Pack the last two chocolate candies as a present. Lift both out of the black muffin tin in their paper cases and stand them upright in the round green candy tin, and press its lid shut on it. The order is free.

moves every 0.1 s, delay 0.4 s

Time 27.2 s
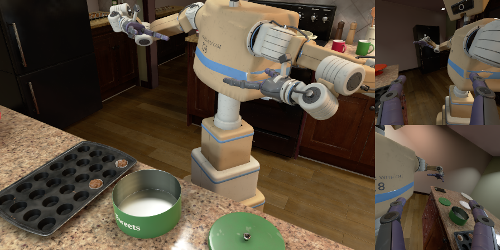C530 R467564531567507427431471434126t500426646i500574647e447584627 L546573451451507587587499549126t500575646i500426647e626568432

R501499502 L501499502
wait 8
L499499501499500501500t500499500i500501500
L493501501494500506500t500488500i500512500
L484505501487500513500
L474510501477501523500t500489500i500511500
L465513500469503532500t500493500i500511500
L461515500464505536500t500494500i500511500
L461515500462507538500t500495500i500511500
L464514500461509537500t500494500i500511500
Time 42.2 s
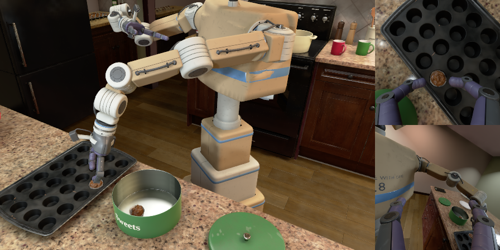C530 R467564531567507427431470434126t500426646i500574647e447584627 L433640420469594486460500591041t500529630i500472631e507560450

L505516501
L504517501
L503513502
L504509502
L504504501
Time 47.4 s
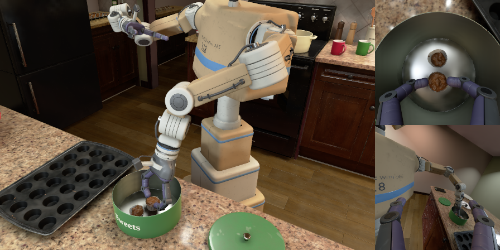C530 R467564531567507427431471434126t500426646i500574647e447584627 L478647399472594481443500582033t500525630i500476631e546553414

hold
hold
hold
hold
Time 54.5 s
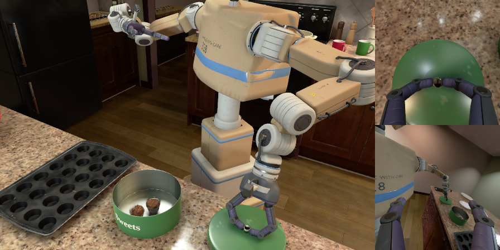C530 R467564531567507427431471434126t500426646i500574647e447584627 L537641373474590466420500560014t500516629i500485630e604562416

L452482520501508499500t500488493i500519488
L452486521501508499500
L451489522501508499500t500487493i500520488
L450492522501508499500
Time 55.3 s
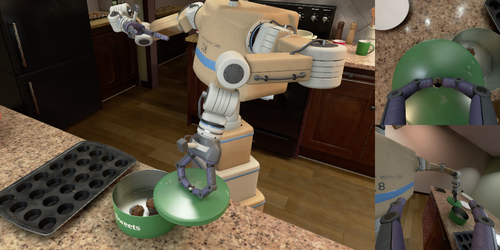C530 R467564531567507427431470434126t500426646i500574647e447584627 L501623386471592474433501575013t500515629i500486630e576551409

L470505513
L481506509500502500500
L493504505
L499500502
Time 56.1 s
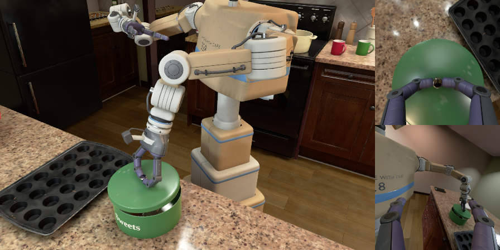C530 R467564531567507427431471434126t500426646i500574647e447584627 L473626397470593479443500582013t500515629i500486630e547549414

L502498500
L503498500
hold
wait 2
L501504501501500499500
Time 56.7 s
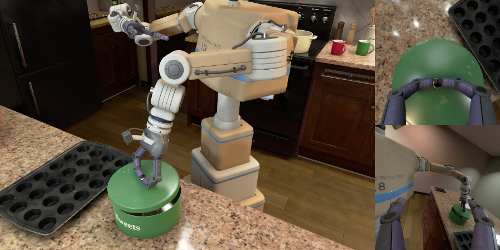C530 R467564531567507427431471434126t500426646i500574647e447584627 L474626397470593479443500582013t500515629i500486630e547549414

L500509501501500498500
L501509502
L502505502
L504502503
L506501504
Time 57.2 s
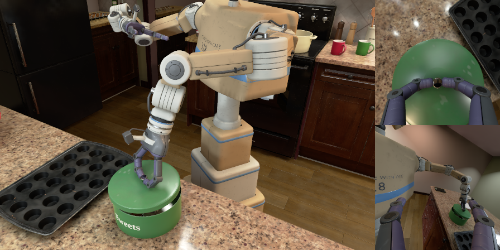C530 R467564531567507427431470434126t500426646i500574647e447584627 L474626397470593480443500582013t500515629i500486630e547549414

L505502504499500501500
L503504503499500503500
L502507501498500504500
L501507501497500504500
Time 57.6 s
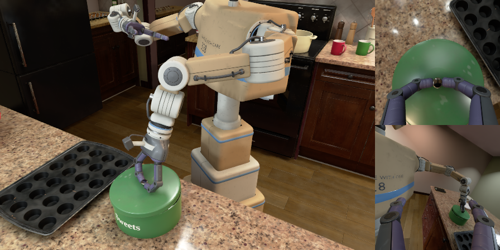C530 R467564531567507427431471434126t500426646i500574647e447584627 L474630397472594480443500582013t500515629i500486630e546550414

hold
L501500501
hold
hold
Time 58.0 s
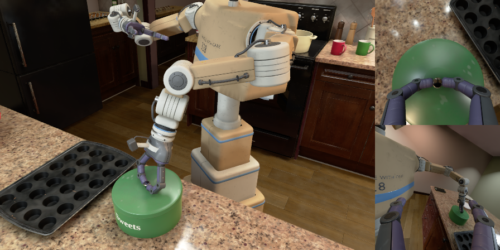C530 R467564531567507427431471434126t500426646i500574647e447584627 L475632398469592479443500582013t500515629i500486630e549552413

L501503501
L501507501
L502509501
L501512501
L502514501
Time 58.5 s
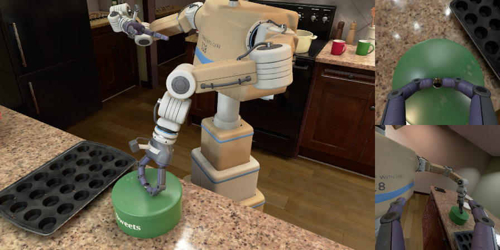C530 R467564531567507427431470434126t500426646i500574647e447584627 L475633398467591477443500582013t500515629i500486630e550553413

L502515500
hold
hold
L503509500
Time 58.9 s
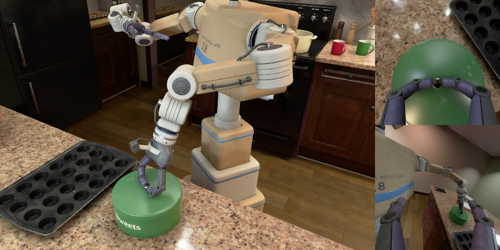C530 R467564532567507427431470434126t500426646i500574647e447584627 L475634398466591476443500582013t500514627i500485628e550554413

L503505500
L503502500
L502500500t500492497i500517493
L502500500t500497499i500506498
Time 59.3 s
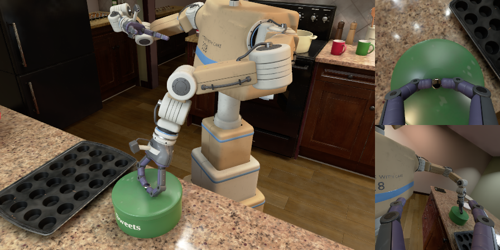C530 R467564532567507426431470434126t500426646i500574647e447584627 L475634398466591476443500582013t500514626i500484627e550554413

Lt500501499i500499499
Lt500503499i500497499
Lt500504500i500496500
hold
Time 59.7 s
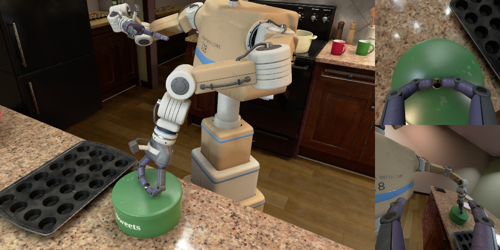C530 R467564531567507427431471434126t500426646i500574647e447584627 L475634398467592477443500582013t500514628i500485628e550554413

Li500497501
Lt500502501i500496501
hold
hold
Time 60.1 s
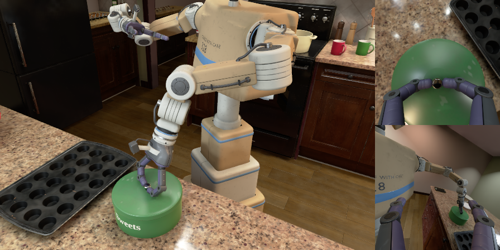C530 R467564531567507427431471434126t500426646i500574647e447584627 L475634398467591477443500582018t500517626i500483627e550554413

L501498501t500507502i500492502
L501491501t500514503i500486503
L502482502t500514505
L507470505t500512506i500482512
L512460509t500511513i500484517e509480500
L517458513t500512514i500488514e515480499
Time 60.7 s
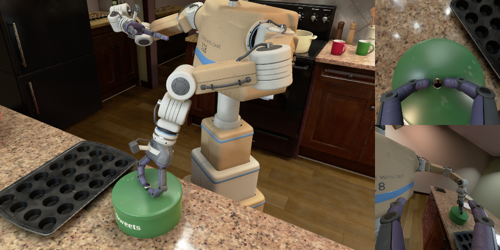C530 R467564531567507427431471434126t500426646i500574647e447584627 L475634398467591477443500582027t500521628i500478628e550554413

L520463514500500500500e516483499
L518471512e513485500
L513480509t500502501e507485502
L506490505t500501500
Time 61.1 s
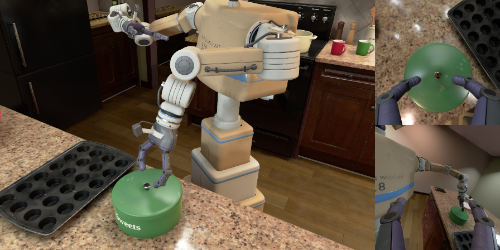C530 R467564531567507427431471434126t500426646i500574647e447584627 L478621400466591477443500582065t500538638i500456643e554548412

L502495502t500501500
Lt500501500
hold
hold
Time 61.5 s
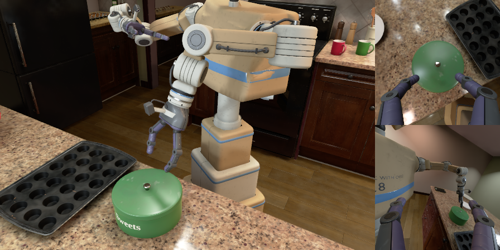C530 R467564531567507427431470434126t500426646i500574647e447584627 L484611404466591477443500583074t500545646i500454646e560542412

hold
hold
hold
hold
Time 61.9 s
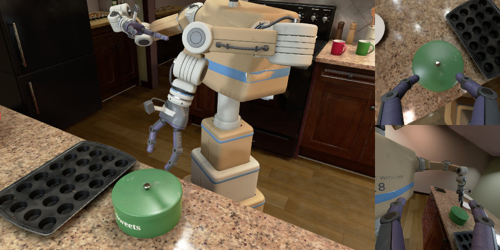C530 R467564531568507427431471434126t500426646i500574647e447584627 L485610404466591477443500582075t500546646i500454646e560541412

hold
hold
hold
hold
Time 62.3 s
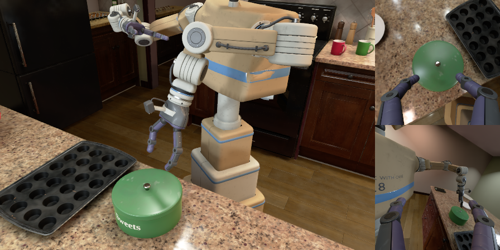C530 R467564531567507427431471434126t500426646i500574647e447584627 L485610404466591477443500582075t500546646i500454646e560541412

hold
hold
hold
hold
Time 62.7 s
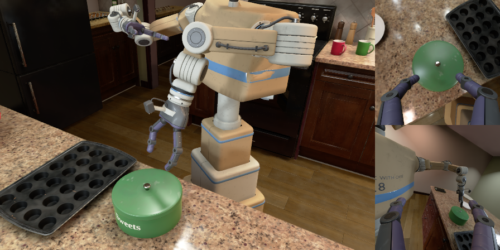C530 R467564531567507427431471434126t500426646i500574647e447584627 L485610404466591477443500582075t500546646i500454646e560541412

done
